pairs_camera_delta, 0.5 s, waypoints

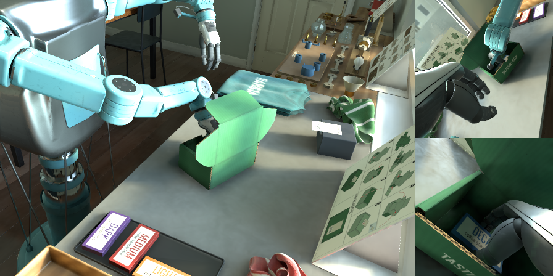R 35 63 1114, -8 82 56, 68 45 -58, 51, tips 15 13 124, 21 79 125, 4 79 126. L -1 -251 1214, -9 83 55, -47 -52 71, 26, tips 15 -26 124, 21 -67 125, 4 -68 125. Base. Camera 688, 8 -83 -55

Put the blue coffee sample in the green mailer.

R: position x=+0 y=+0 z=+0 grip=+10 thumb thumb_x=+0 thumb_y=-6 thumb_z=+0 index index_x=+0 index_y=+6 index_z=+0 middle middle_x=+0 middle_y=+6 middle_z=+0 | L: position x=+0 y=+0 z=+0 grip=+1 thumb thumb_x=+0 thumb_y=+0 thumb_z=+0 index index_x=+0 index_y=+0 index_z=+0 middle middle_x=+0 middle_y=-1 middle_z=+0 | base forward=+0 left=+0 turn_left=+0.0
